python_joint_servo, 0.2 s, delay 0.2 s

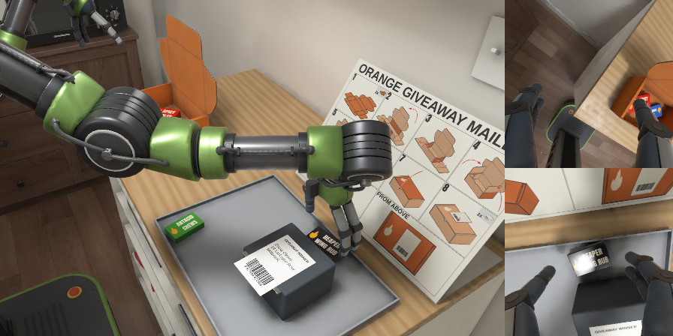R joints 36 49 45 38 -110 63, 636 -534 69, 10 0 -99, -5 -100 0, 102, tips 0 -59 146, 12 60 147, -12 61 147. L joints 28 3 135 52 -108 119, 463 306 182, 30 -1 -95, 51 -85 17, 126, tips 0 76 146, 12 -74 147, -12 -74 147. Torso joints 643. Base. Camera 235 -916 624, 41 67 -62, 85 -52 1
right.servo_j([0.628, 0.851, 0.793, 0.668, -1.915, 1.100])
right.gripper.move(0.102)
right.move_thumb(0.000, -0.059, 0.146)
right.move_index(0.012, 0.060, 0.147)
right.move_middle(-0.012, 0.061, 0.147)
left.servo_j([0.489, 0.056, 2.363, 0.904, -1.887, 2.085])
left.gripper.move(0.126)
left.move_thumb(0.000, 0.076, 0.146)
left.move_index(0.012, -0.074, 0.147)
left.move_middle(-0.012, -0.074, 0.147)
torso.move(0.643)
base.move(0.000, 0.000, 0.000)

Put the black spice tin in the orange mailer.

right.servo_j([0.626, 0.904, 0.569, 0.619, -1.816, 0.933])
right.gripper.move(0.096)
right.move_thumb(0.000, -0.056, 0.145)
right.move_index(0.012, 0.056, 0.146)
right.move_middle(-0.012, 0.056, 0.146)
left.move_middle(-0.012, -0.074, 0.146)
